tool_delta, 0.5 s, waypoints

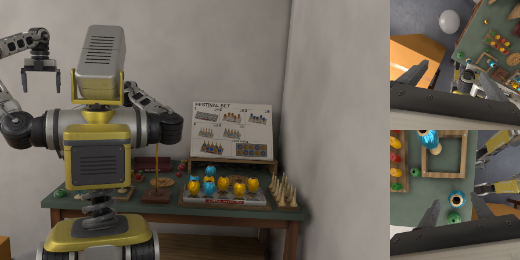R -446 437 1212, 32 95 8, 23 0 -97, 65. L -609 124 1286, 0 100 0, 97 0 25, 110. Base. Camera 547, 1 20 98, 100 -4 0

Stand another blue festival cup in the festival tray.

R482501556500500500500 L500500500 B500500500
